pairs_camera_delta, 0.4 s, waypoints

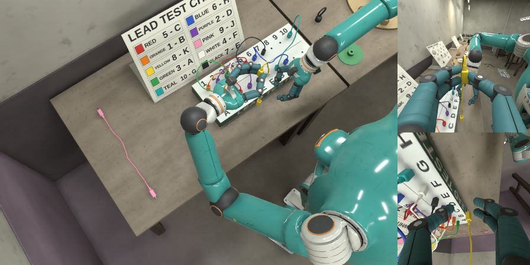R 280 -148 1348, -41 43 81, 33 89 -30, 35, tips 0 -27 145, 12 26 147, -12 26 147. L 164 -164 1087, 75 -57 33, 65 72 -24, 9, tips 0 15 145, 12 -11 147, -12 -11 146. Base. Camera 1351, 0 -32 -95

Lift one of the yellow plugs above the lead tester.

R: position x=+0 y=+0 z=+0 grip=-1 thumb thumb_x=+0 thumb_y=+0 thumb_z=+0 index index_x=+0 index_y=+0 index_z=+0 middle middle_x=+0 middle_y=+0 middle_z=+0 | L: position x=+0 y=+0 z=+0 grip=-9 thumb thumb_x=+0 thumb_y=-10 thumb_z=-4 index index_x=+0 index_y=+9 index_z=-4 middle middle_x=+0 middle_y=+7 middle_z=-2 | base forward=+0 left=+0 turn_left=+0.0
